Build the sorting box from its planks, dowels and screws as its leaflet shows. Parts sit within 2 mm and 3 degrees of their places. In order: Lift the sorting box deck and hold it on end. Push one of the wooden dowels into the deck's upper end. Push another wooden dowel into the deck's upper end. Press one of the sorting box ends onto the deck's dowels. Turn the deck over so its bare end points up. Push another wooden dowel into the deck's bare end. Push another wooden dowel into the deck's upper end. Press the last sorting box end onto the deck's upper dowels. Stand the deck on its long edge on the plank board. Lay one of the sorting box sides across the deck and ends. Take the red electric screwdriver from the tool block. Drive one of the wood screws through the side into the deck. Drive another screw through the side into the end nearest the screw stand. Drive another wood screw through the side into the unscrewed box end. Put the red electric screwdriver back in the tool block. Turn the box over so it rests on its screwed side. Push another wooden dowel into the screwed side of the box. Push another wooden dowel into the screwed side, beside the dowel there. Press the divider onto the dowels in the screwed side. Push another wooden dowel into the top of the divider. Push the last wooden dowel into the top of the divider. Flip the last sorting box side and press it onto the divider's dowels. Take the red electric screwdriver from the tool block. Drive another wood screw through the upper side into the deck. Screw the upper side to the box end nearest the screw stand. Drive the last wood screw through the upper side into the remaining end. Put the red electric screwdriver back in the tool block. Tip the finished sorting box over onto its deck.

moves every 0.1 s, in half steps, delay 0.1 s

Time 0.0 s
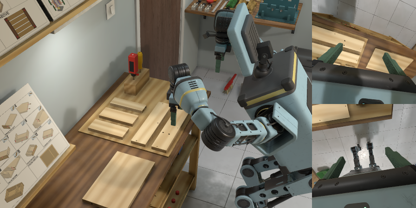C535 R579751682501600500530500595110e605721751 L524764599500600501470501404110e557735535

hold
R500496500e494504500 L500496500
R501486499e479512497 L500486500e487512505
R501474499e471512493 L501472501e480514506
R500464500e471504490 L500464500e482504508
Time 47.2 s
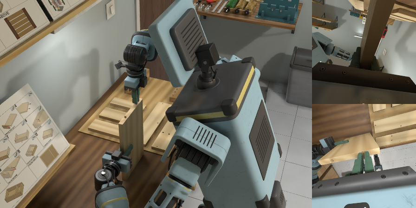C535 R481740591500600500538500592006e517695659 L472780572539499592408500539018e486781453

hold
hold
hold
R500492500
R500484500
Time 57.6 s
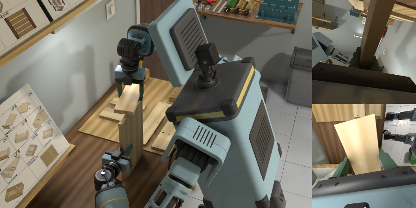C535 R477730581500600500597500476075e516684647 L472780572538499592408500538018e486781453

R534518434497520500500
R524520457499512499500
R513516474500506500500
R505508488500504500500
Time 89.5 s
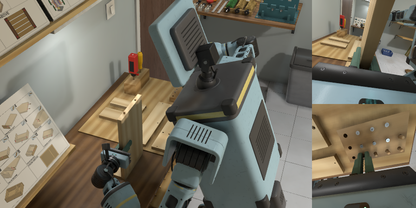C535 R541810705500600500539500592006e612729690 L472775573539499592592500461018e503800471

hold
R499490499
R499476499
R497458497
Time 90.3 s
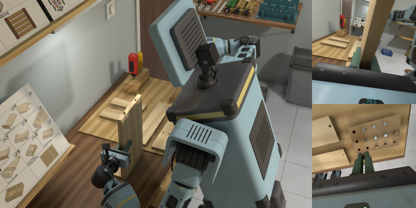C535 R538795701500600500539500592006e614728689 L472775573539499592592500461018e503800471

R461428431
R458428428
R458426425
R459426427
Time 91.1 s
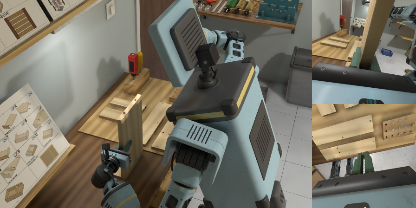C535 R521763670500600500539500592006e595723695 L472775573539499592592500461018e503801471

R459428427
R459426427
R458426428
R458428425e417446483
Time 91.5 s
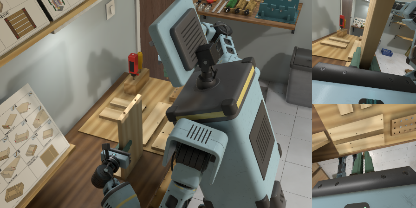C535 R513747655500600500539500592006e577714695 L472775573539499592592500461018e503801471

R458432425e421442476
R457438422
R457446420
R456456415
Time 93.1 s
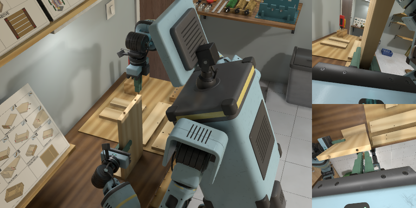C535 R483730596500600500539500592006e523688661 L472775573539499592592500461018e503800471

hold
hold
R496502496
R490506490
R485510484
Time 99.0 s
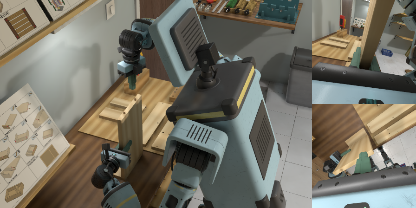C535 R477729600500600500573500568000e523687660 L472775573539499592592500461018e503801471

R482498546500566500500e520492516
R483500547500566500500
R483500547500566500500
R483502547500566500500
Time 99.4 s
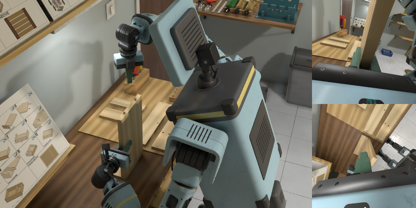C535 R473728611500600500597500525000e528685664 L472775573539499592592500461018e503800471

R481512547500566500500
R481524547500564500500e513502512
R481536550500562500500
R479544552501562501540
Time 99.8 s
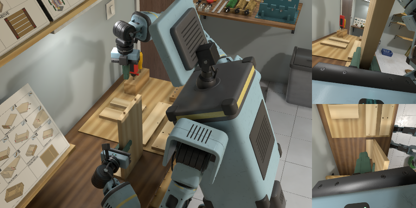C535 R469731621500600500597500475000e531685667 L472775573539499592592500461018e503800471

R476558552501562501540
R476570552500560500540
R475580553500558500540
R475588556500558500540e499528516
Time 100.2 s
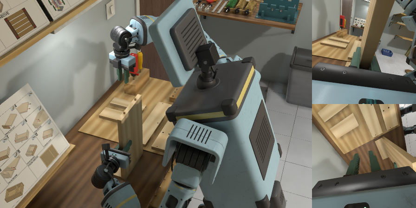C535 R465741631500600500579500439026e531690671 L472775573539499592592500461018e503801471

R475592556500558500540e496530513
R474590555499558501539
R474594555500558500500
R475592556501558501500
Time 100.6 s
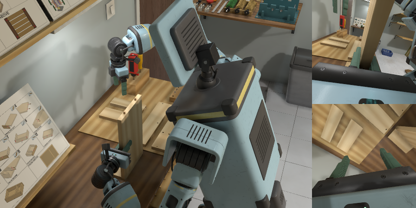C535 R459762644501600500541499409091e530698674 L472775573539499592592500461018e503801471

R477592555501558501500
R477590555500558500500
R474592555500558500500
R475590553501554501500
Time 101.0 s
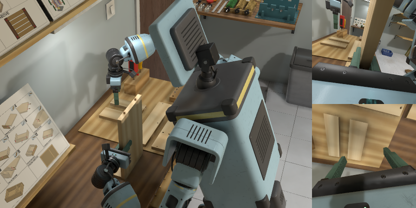C535 R454782656501600500497500400101e526708675 L472775573539499592592500461018e503801471

R480574545501544501500
R487552532501532501500
R492526514500518503500
hold
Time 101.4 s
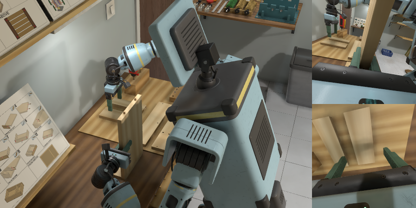C535 R450798666501600500464500407101e522718673 L472775573539499592592500461018e503801471

R499498499500500500500
R499498499
hold
R500502500
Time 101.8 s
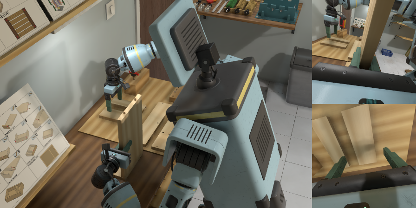C535 R450799667500600500462500408101e522719673 L472775573539499592592500461018e503801471

R500516500
R500532500e494510495
R500550500
R501560501
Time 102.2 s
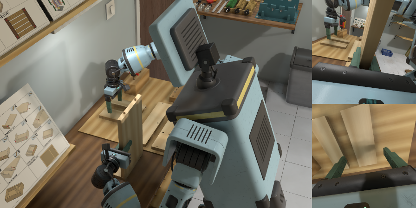C535 R450802667500600500462500408101e522720673 L472775573539499592592500461018e503800471

R503562500
R500550500501500501500
R500536500
R500526500
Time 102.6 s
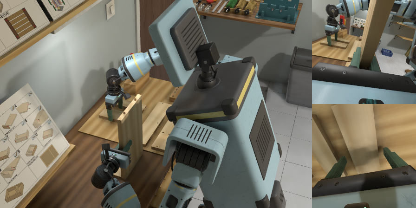C535 R450814667500600500462500408101e520727671 L472775573539499592592500461018e503800471

hold
hold
R499500501
R500500500500500500460
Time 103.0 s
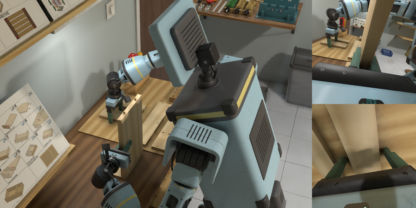C535 R450818667500600500462500408101e520728671 L472775573539499592592500461018e503800471

R500500500500500500460
R500500500500500500460
R500500500500500500460
R500502500500500500460
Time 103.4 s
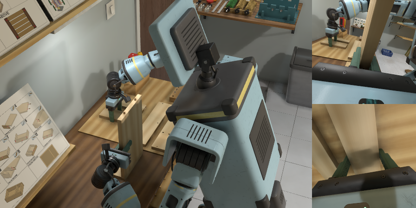C535 R450818667500600500462500408075e520728671 L472775573539499592592500461018e503800471

R499500499500500500490
R499492499500500500490
R499478499500500500490
R500454500500498500500
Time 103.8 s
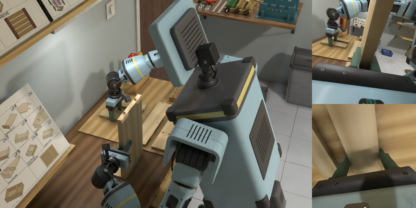C535 R450817667500600500462500408075e520728671 L472775573539499592592500461018e503800471

R503432497500496500500
R507416493499488499500
R512404487499478499500
R516398482500470500500e526436513
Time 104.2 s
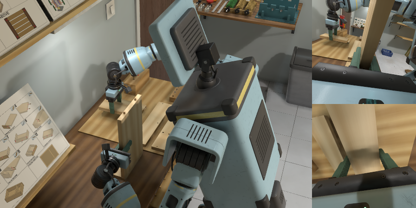C535 R451801666500600500468500405075e523720674 L472775573539499592592500461018e503800471

R518392481501466499500
R519392479500466497500
R521392481499466499500
R519390482500464500500
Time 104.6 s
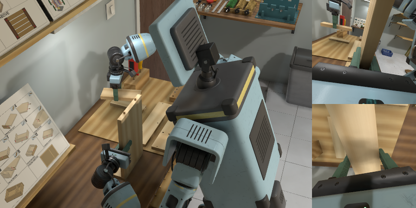C535 R455778662500600500492500400075e529707676 L472775573539499592592500461018e503800471

R518390481500464500500
R519392479500466497500e522450493
R519392479500466497500
R519394477500466500500
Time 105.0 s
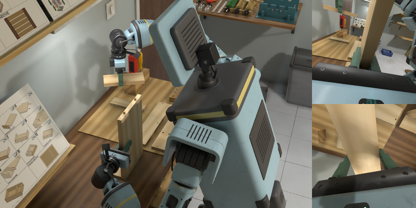C535 R459755658500600500519500402075e534697677 L472775573539499592592500461018e503800471

R516400474500466500500
R514412467500466500500
R510422454500466500500
R506438443501468499500
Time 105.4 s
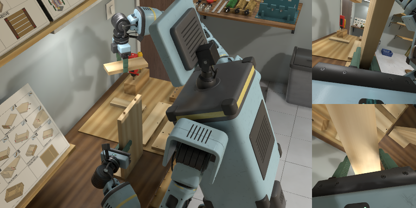C535 R463734652499600500543500410075e537689674 L472775573539499592592500461018e503800471

R502452433500470497500e483472468
R497466421499470499500e479474464
R492480411500470500500e473480461
R491492401500470500500e466486457
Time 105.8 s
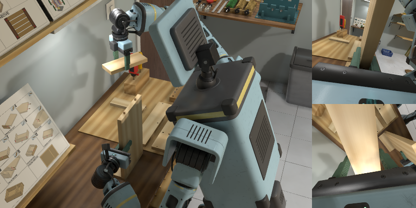C535 R463725636500600500563500422075e534683668 L472775573539499592592500461018e503800471

R487502393500472500500
R486508392500472500500
R486508389500472500500
R486506389500472500500
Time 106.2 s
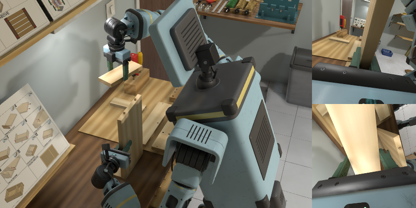C535 R461725616500600500577500436075e526681658 L472775573539499592592500461018e503801471

R486508389500472500500e458496431
R488510399500474500500e464498433
R490516411500478500500e469504442
R492520432499482501500
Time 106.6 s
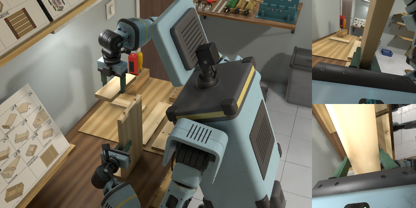C535 R459727590500600501589500455075e517680643 L472775573539499592592500461018e503800471

R493518458499488501500
R496514480
hold
hold
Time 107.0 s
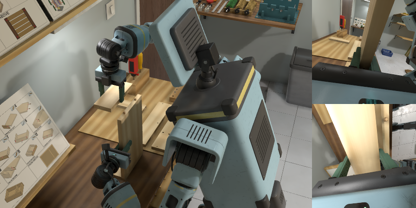C535 R458731582500600500592500462075e513682637 L471775573539499592592500461018e503800471

hold
R510502495
R522504491
R536504487500498500500
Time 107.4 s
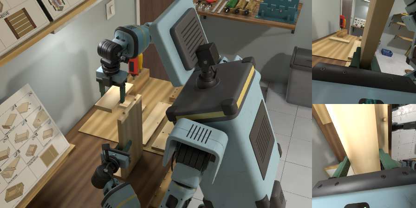C535 R459731581499600500592500462075e513682637 L471775573539499592592500461018e503800471

R542508484
R531512488
R518516492
R508516497
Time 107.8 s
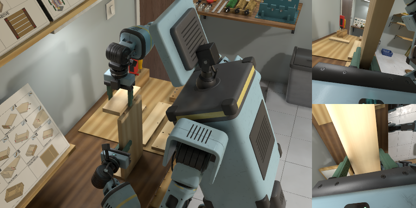C535 R466733579499600500593501462075e515681640 L472775573539499592592500461018e503800471

R501516499
R499514499
R500514500
R500514500
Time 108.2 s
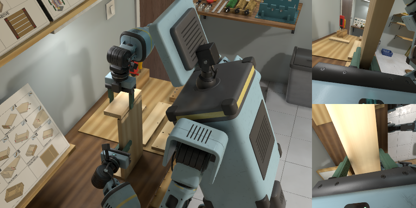C535 R467736579500600499593500462075e514682641 L472775573539499592592500461018e503800471

R499516501
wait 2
R499510501
R499506501
R500502500
R500500500
